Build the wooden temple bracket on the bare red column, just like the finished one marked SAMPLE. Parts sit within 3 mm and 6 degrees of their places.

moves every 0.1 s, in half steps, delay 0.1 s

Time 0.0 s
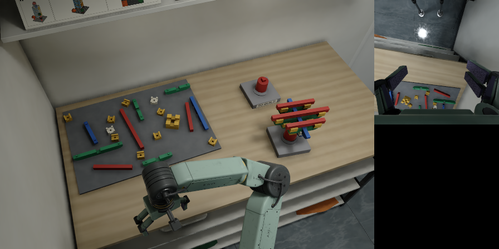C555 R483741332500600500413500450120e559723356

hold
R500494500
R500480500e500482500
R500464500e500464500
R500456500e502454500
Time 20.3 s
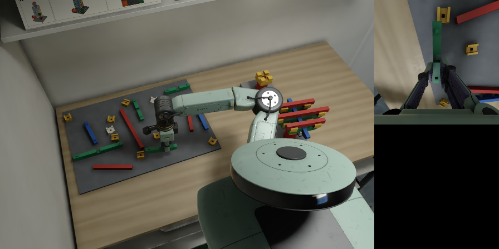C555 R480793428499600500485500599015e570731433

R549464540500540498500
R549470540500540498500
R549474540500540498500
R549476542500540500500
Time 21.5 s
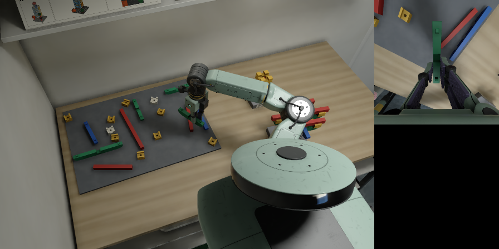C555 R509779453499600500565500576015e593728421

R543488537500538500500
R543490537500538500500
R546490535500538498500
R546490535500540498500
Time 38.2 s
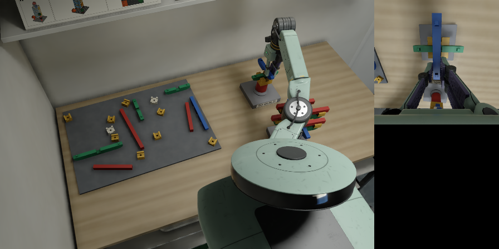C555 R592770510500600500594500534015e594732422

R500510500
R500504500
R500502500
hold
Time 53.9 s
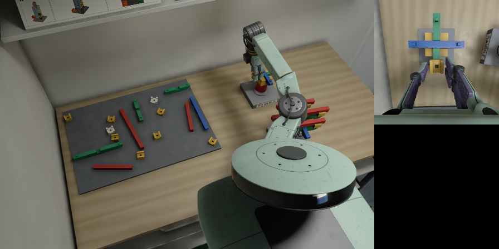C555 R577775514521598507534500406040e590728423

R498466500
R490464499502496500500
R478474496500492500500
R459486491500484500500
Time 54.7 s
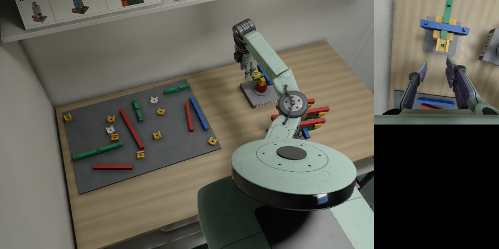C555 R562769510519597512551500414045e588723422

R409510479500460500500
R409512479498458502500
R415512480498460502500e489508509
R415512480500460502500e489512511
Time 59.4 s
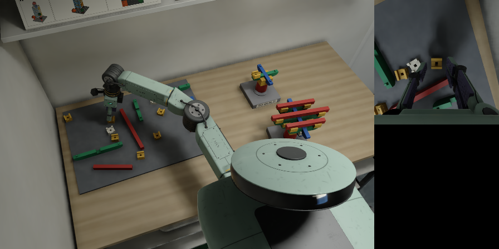C555 R414801473478597500502500600045e508750432

R500534500500500500500
R500530500
R500522500
R500512500
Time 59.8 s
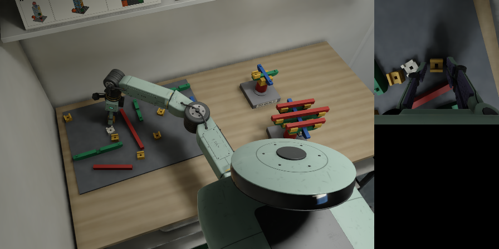C555 R414808473478597500502500600045e508753433

hold
hold
R500500500500500500460
R500500498500500500460
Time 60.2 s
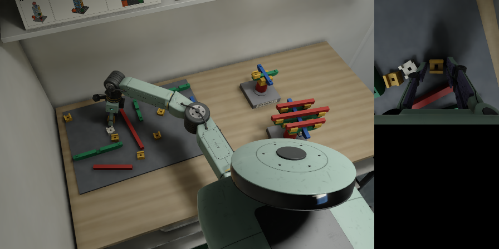C555 R414809473478597500502500600045e509754433

R500500498500500500460
R500500500500500500460
hold
hold
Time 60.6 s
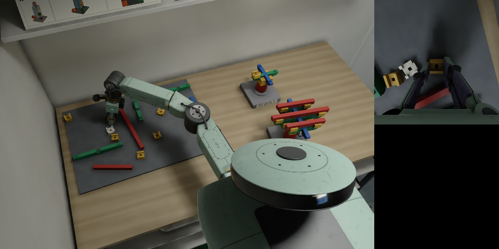C555 R414809473478597500502500600030e509754433

hold
hold
hold
hold
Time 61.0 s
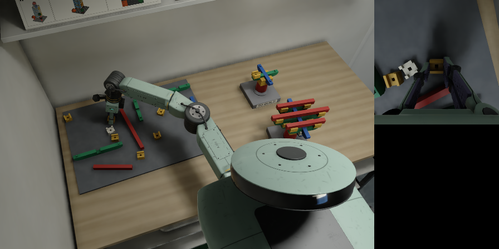C555 R414809473478597500502500600029e509754433

R504480500500502500500
R510460503500504500500
R527442508500506500500
R547436512500510500500
R571436517500514500500
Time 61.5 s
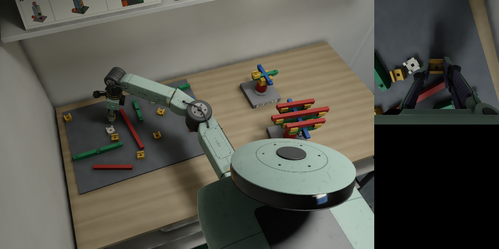C555 R416803474478597501504500600029e511751434

R589440523498516500500
R600444525498518500500
R604454526498518500500
R608458528500520500500
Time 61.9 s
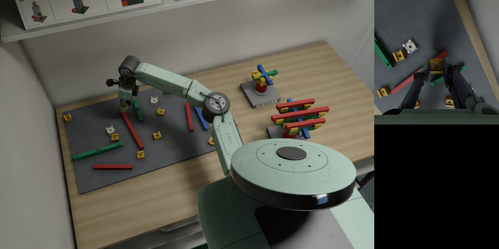C555 R433790478477597504515500599029e528744438

R610462528498520500500
R612466528498520498500
R612470528498520498500
R610472528498520500500e585492490
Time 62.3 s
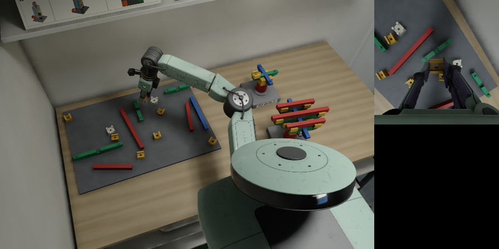C555 R456782484478597507529500596029e548739439

R612474528500522500500e583494488
R614476529500522500500
R612478526498522498500
R612478528498524498500
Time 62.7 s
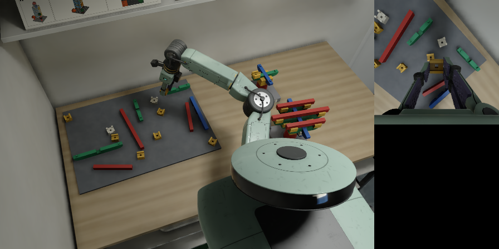C555 R478777490479597510543500590029e566737436

R612480528500524498500
R614482529500524500500
R612482526500522500500
R614484529500522500500
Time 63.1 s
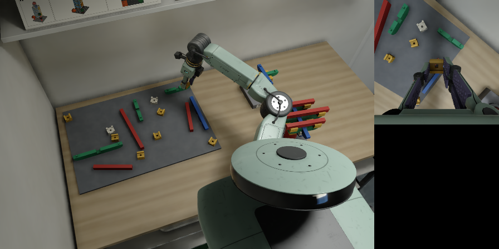C555 R501773496481597513558500582029e580735431

R610484528500522498500
R612486528500522498500
R614486529500522500500
R614490529500522500500
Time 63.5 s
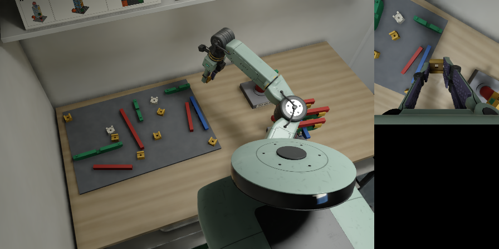C555 R525769502484597516570500572029e591734425

R614490529500522500500
R614492529500522498500
R612492526500522498500
R612494526500520500500
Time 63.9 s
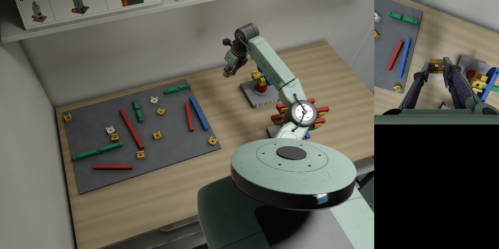C555 R548767508486597518580500560029e598733420

R612494528500520500500
R614496529500520500500
R612498528500518498500
R610502526500518498500
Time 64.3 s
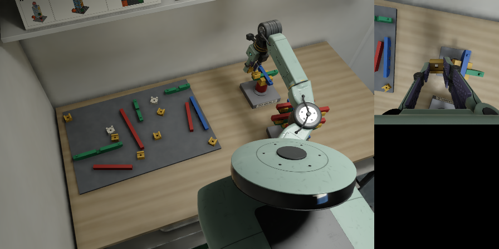C555 R572766514488597519588501548029e600733418

R604504526500516498500
R591506523502514498500
R573510519502510498500
R557516514500508498500
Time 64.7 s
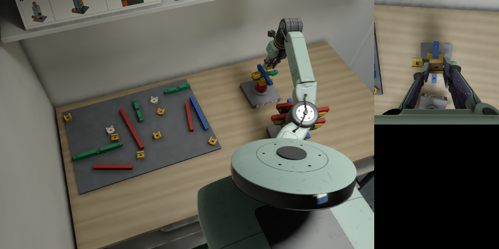C555 R593766519491597520593501538029e598734420

R539520511500506498500
R518520507
R506516502
R500510500
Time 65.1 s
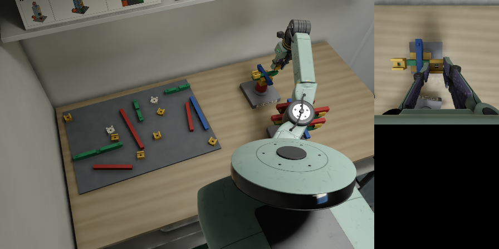C555 R602770521493597521594500534029e596736422

hold
hold
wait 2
R500504502498500500500
R500508502496500500500
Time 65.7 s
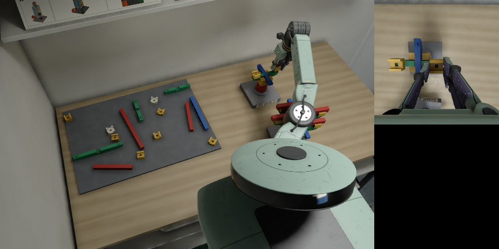C555 R602771521493597521594500534029e597736422

R500510502
R500508500
R500508500
R500506500
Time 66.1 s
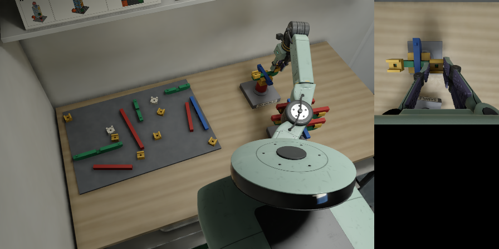C555 R602773521493598519594500534029e596737423

R500506500
R500506500
hold
hold
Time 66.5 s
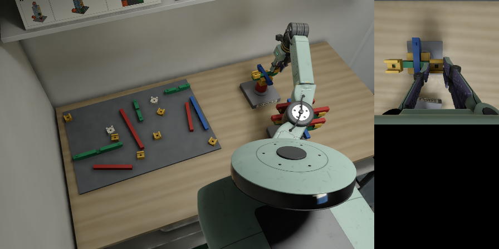C555 R602774521493598520594500534029e596738423

hold
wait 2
R500500500500500500510
hold
hold
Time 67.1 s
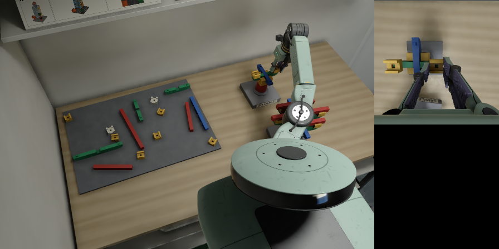C555 R602775521493598520594500534031e597738423

hold
hold
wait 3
R500482500
R498466500
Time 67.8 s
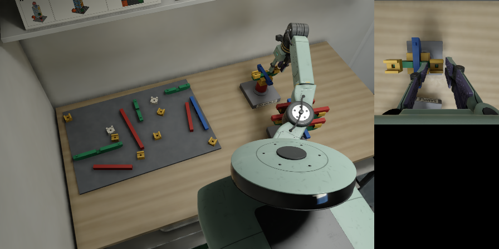C555 R602775521493598520594500534039e597738423

R490460497
R480468495500500500507
R463474489498500500500
R443480482
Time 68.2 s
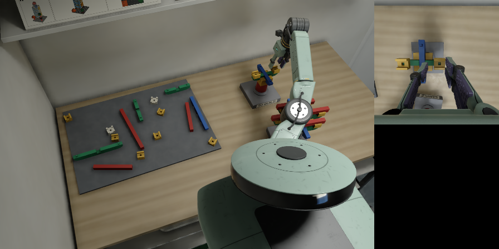C555 R599767521493598520594500534042e594734423

R420488474498498500500
R406496467498498500500
R396500466496498500500
R390504464496498500500
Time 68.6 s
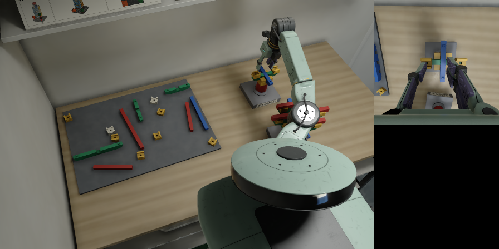C555 R582765515494598518594500534046e599732419

R386508464496496500500
R388510464496496500500
R390512464496498500500
R388514464496498500500
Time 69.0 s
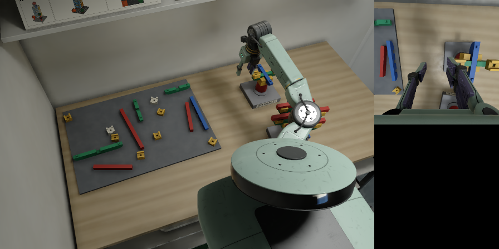C555 R560767507494599516593499536046e599731418

R390516464496498500500
R390516466496496500500
R388516464496496500500e466506526
R390516464496496500500
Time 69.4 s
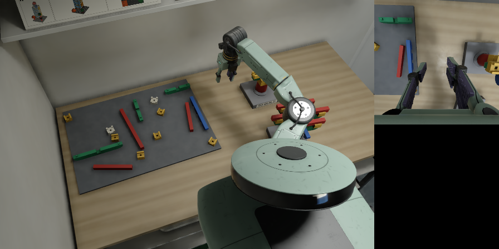C555 R537770500495599514593499538046e595730421

R392518464494498500500
R390518464494498500500
R390520464496498500500
R392520464496496500500
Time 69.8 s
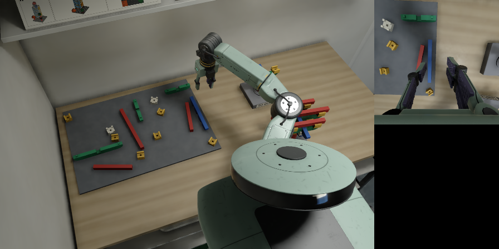C555 R518773493496599511592500539046e585730427

R392520466
R390520466496498500500
R392522464496498498500
R392522464496496500500
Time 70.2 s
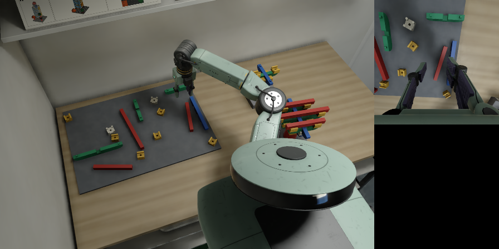C555 R492778485497600507591500541046e572731432

R392522464498496500500
R392524464498498500500
R394524464498498500500
R392524464496498500500
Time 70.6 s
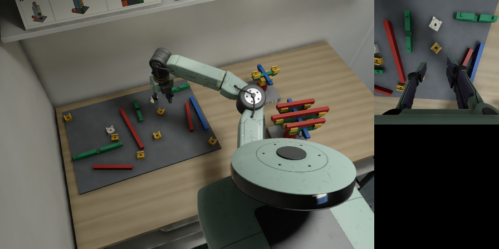C555 R470783477498600505590500543046e556732436

R392524466496496500500
R392526464
R394526464498498498500
R392526464498498498500
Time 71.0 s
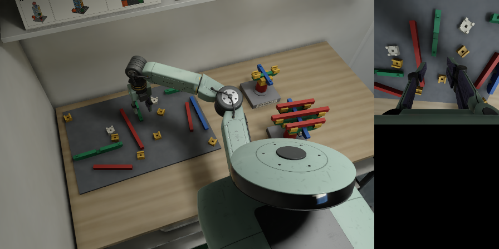C555 R448788469498600503590500545046e536735437

R396528466498498500500
R402528469
R410528471500498500500
R420526474500498500500
